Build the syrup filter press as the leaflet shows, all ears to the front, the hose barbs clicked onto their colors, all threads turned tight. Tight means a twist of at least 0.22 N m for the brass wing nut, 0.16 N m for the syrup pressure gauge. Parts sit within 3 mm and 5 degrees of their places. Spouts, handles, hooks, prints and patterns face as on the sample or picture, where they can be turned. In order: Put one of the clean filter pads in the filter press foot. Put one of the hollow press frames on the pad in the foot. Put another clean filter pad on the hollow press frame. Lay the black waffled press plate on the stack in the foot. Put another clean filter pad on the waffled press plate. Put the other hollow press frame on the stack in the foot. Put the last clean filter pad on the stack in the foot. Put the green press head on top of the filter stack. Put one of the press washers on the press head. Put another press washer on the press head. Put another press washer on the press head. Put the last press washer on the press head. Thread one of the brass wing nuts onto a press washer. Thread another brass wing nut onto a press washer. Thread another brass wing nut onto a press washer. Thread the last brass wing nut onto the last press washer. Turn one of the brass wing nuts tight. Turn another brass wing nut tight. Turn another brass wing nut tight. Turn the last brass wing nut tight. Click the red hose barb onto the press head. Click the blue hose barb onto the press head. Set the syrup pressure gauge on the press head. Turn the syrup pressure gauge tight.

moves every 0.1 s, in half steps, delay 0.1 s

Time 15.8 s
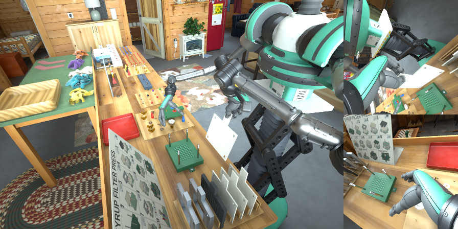C536 R497655450547568443413526458096t515488623i521606624m504606625r487607622l472604602e575604512 L548607391467591525409475468000t515459623i524448626m506447625r490458556l478458551e587575312

L449534565480504547500
L456540559480502547500
L465546555482502547500
L476552548482502549500
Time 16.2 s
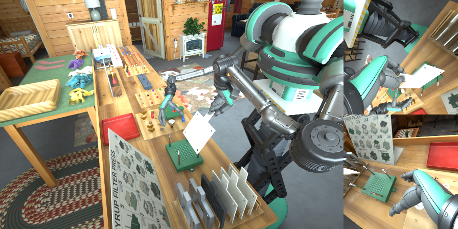C536 R497655450547568443413526458096t515488623i521606624m504606625r487607622l472604602e575604512 L536615404438577513422442476000t515459623i524448626m506447625r490458556l478458551e576581323

L484560540480502549500
L494564536482502547500
L501568533482500547500
L504572530482500547500
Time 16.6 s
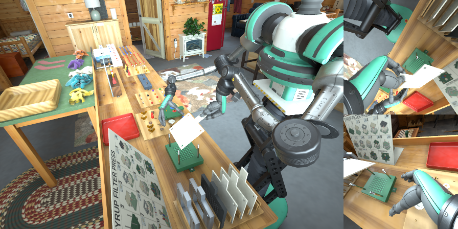C536 R497655450547568443413526458096t515488623i521606624m504606625r487607622l472604602e575604512 L532626413415552505448416487000t515459623i524448626m506447625r490458556l478458551e573588332

L504572526482502547500
L506572519483502543500
L507572513485500536500
L508566507488500529500
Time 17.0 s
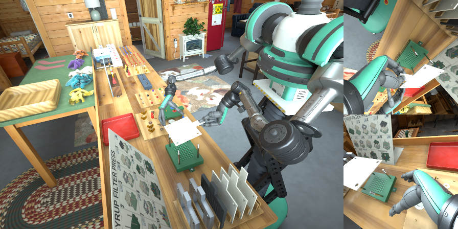C536 R497655450547568443413526458096t515488623i521606624m504606625r487607622l472604602e575604512 L532640419402522500478402498000t515459623i524448626m506447625r490458556l478458551e574596341

L508556500490502521500
L506534499494502511500
hold
L502502498
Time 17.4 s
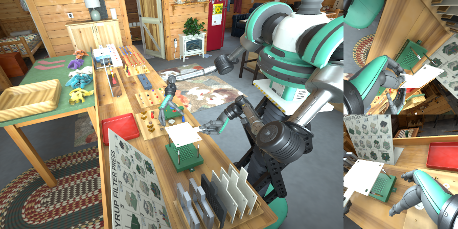C536 R497655450547568443413526458096t515488623i521606624m504606625r487607622l472604602e575604512 L533649419400508500492400504000t515459623i524448626m506447625r490458556l478458551e576600345

hold
hold
hold
hold
L501506496502500498500
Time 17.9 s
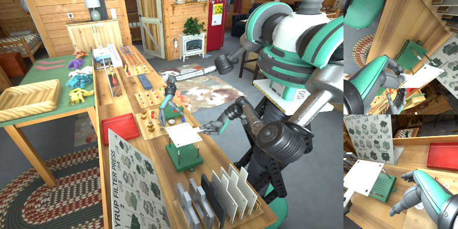C536 R497655450547568443413526458096t515488623i521606624m504606625r487607622l472604602e575604512 L533649419400509500491400504000t515459623i524448626m506447625r490458556l478458551e576600344

L503514493505500495500
L503518493505500495500
L501516496503500495500
L501510496502500498500
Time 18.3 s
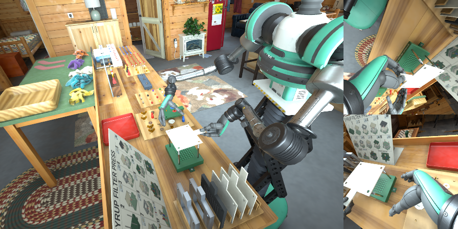C536 R497655450547568443413526458096t515488623i521606624m504606625r487607622l472604602e575604512 L533653418401512500488401501000t515459623i524448626m506447625r490458556l478458551e577600343

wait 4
Lt508455469i492528484m498524484r500499500
hold
hold
L500504502
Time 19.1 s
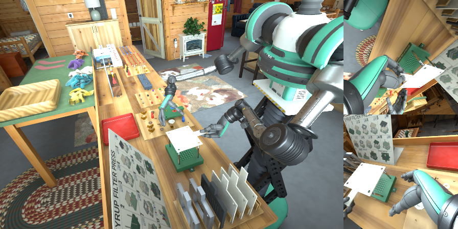C536 R497655450547568443413526458096t515488623i521606624m504606625r487607622l472604602e575604512 L533653418401513500487401501000t515459623i524448626m506447625r490457556l478458551e577600342

L500510502502502502500
L500514502
L500516500
L502520500500500498500
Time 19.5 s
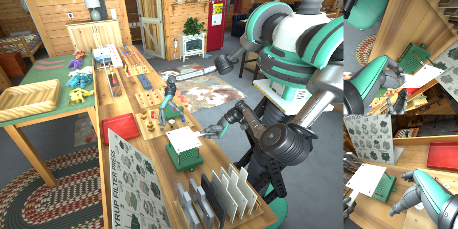C536 R497655450547568443413526458096t515488623i521606624m504606625r487607622l472604602e575604512 L533655418401512501488401500000t515459623i524448626m506447625r490457556l478458551e578600343

L502524500
L500524500502500498500
L500522500
L500514500
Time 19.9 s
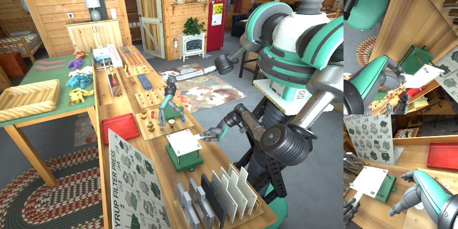C536 R497655450547568443413526458096t515488623i521606624m504606625r487607622l472604602e575604512 L533661418401513501487401499000t515459623i524448626m506447625r490457556l478458551e579602344

hold
hold
hold
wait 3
L500520500e497502507
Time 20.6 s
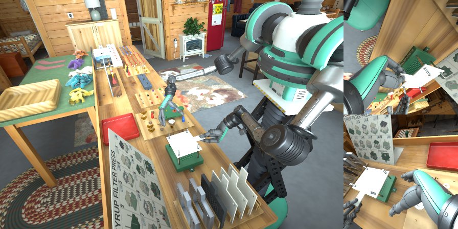C536 R497655450547568443413526458096t515488623i521606624m504606625r487607622l472604602e575604512 L533662418401513501487401499000t515459623i524448626m506447625r490457556l478458551e579602344

L502540498
L502546498
L502544500
L500526500
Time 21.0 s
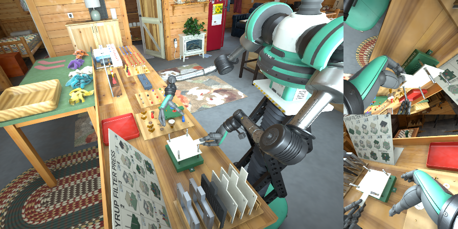C536 R497655450547568443413526458096t515488623i521606624m504606625r487607622l472604602e575605513 L534670418401513500487401499000t515459623i524448626m506447625r490457556l478458551e580604347

hold
hold
hold
L500498500503500495500t503475488i496515493m499513493
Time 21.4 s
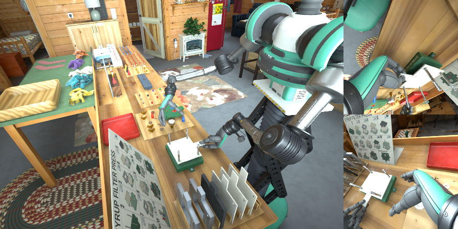C536 R497655450547568443413526458096t515488623i521606624m504606625r487607622l472604602e575605513 L534672418401513501487401499000t515459623i524448626m506447625r490457556l478458551e580604347

L502496500504500491500t501500500i500501500m500501500
L502496500504500489500t500501500i500499500m499499500
L500498502503500487500t499500500i499498500m498498500
L500498502502500483500t499500499i499498499m499498499
